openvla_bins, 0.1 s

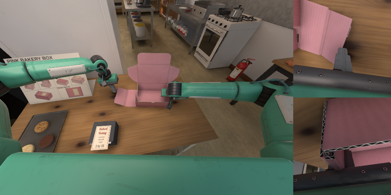R 151 -21 716, 3 9 100, -100 -2 3, 9. L -221 -49 672, 14 61 78, -99 15 5, 0. Base. Camera 576, 0 -62 -78

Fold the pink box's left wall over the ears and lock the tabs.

128 128 128 128 128 128 16 122 134 137 127 130 118 0 128 128 128
